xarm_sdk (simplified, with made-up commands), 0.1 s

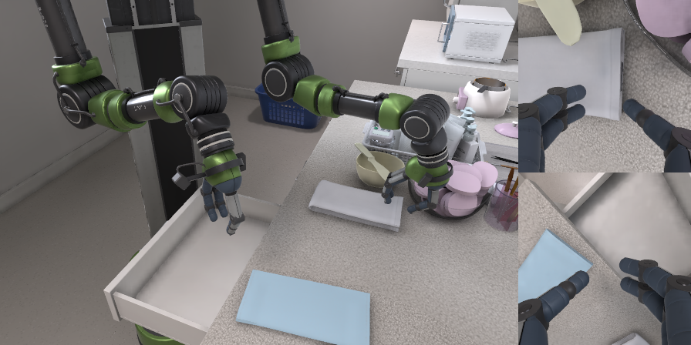R 466 5 907, -1 0 -100, -98 -17 1, 32, tips 0 -25 146, 12 24 147, -12 24 147. L 476 439 827, -32 -9 -94, 73 62 -31, 39, tips 0 29 145, 12 -28 147, -12 -28 147. Camera 990 -140 1375, -77 32 -55, 38 92 0
right.set_servo_cartesian([466.0, 5.4, 906.8, 179.6, 0.0, -80.0])
right.set_gripper_position(216)
right.move_thumb(0.0, -25.2, 145.7)
right.move_index(11.5, 24.0, 146.6)
right.move_middle(-11.5, 24.0, 146.6)
left.set_servo_cartesian([476.1, 438.7, 827.2, -161.8, -7.7, 127.8])
left.set_gripper_position(265)
left.move_thumb(0.0, 28.6, 145.2)
left.move_index(11.5, -27.8, 146.7)
left.move_middle(-11.5, -27.8, 146.7)

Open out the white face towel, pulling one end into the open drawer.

right.set_servo_cartesian([466.2, 5.4, 906.4, 179.6, 0.0, -80.0])
right.set_gripper_position(218)
right.move_thumb(0.0, -24.9, 145.9)
right.move_index(11.5, 24.0, 147.3)
right.move_middle(-11.5, 24.0, 147.3)
left.set_servo_cartesian([474.2, 440.6, 824.6, -161.8, -7.7, 127.8])
left.set_gripper_position(268)
left.move_thumb(0.0, 28.8, 145.3)
left.move_index(11.5, -28.4, 146.2)
left.move_middle(-11.5, -28.4, 146.2)
